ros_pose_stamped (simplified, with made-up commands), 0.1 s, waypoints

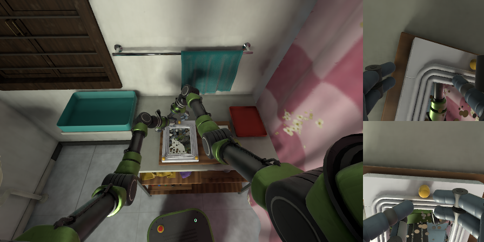R 680 -114 855, 0 -3 -100, 0 -100 3, 24, tips 0 -21 129, 12 20 131, -12 20 131. L 657 -30 828, 31 -22 -93, -4 -97 22, 80, tips 0 50 145, 12 -47 147, -12 -47 147. Base. Head -11 54. Camera 101 -13 1663, 57 -12 -81, -20 -98 0
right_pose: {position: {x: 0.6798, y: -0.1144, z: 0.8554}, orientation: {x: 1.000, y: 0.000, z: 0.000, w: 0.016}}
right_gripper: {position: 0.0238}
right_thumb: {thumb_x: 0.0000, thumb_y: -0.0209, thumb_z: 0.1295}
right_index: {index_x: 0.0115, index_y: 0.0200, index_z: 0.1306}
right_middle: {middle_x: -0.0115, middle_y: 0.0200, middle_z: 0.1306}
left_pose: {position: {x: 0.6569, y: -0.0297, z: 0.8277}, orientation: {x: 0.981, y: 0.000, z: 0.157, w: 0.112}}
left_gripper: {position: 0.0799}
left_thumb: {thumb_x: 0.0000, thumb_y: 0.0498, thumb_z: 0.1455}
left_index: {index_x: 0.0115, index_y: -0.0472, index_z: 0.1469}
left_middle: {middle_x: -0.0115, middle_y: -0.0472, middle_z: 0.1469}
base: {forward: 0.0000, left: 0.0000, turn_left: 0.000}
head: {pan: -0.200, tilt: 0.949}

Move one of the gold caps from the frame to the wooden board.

right_pose: {position: {x: 0.6822, y: -0.1143, z: 0.8477}, orientation: {x: 1.000, y: 0.004, z: -0.001, w: 0.020}}
right_gripper: {position: 0.0212}
right_thumb: {thumb_x: 0.0000, thumb_y: -0.0184, thumb_z: 0.1285}
right_index: {index_x: 0.0115, index_y: 0.0180, index_z: 0.1301}
right_middle: {middle_x: -0.0115, middle_y: 0.0180, middle_z: 0.1301}
left_pose: {position: {x: 0.6556, y: -0.0290, z: 0.8115}, orientation: {x: 0.985, y: 0.002, z: 0.153, w: 0.083}}
left_gripper: {position: 0.0658}
left_thumb: {thumb_x: 0.0000, thumb_y: 0.0444, thumb_z: 0.1470}
left_index: {index_x: 0.0115, index_y: -0.0476, index_z: 0.1469}
left_middle: {middle_x: -0.0115, middle_y: -0.0476, middle_z: 0.1469}
base: {forward: 0.0001, left: -0.0004, turn_left: 0.000}
